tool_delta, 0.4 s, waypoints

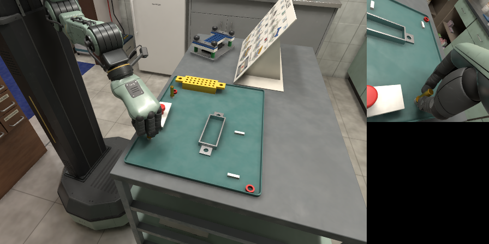R -94 449 452, 0 100 0, 65 0 -76, 0, tips 19 44 148, 22 69 150, 8 52 86, -13 48 76. Camera 1370, 1 68 74, 100 -1 0

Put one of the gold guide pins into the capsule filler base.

R510496475500500501500t502515495i502485495m500500494r500501495
